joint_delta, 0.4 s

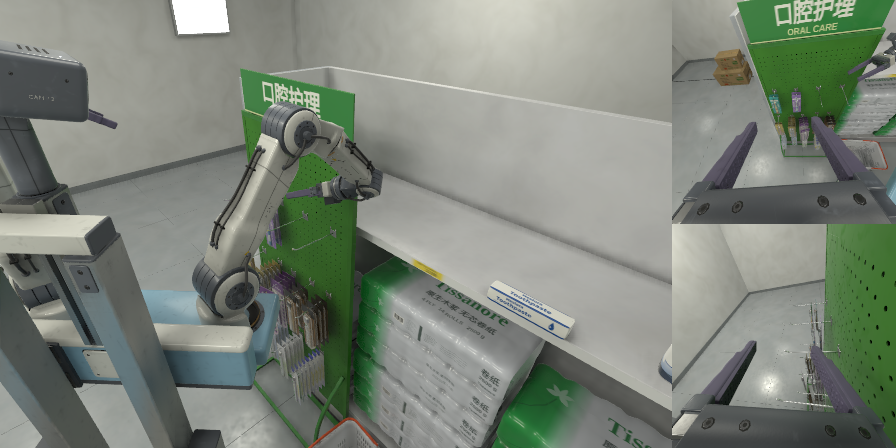R joints 46 27 108 63 83 63, 683 -288 144, 47 79 -40, 74 -60 -30, 80. L joints 36 -17 105 53 78 98, 619 196 375, 64 -50 -58, -64 -77 -5, 80. Torso joints 906. Camera -272 -425 627, 85 3 -52, 4 -100 1

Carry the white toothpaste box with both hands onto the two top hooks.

R578506404337520254500 L326531496460370558500
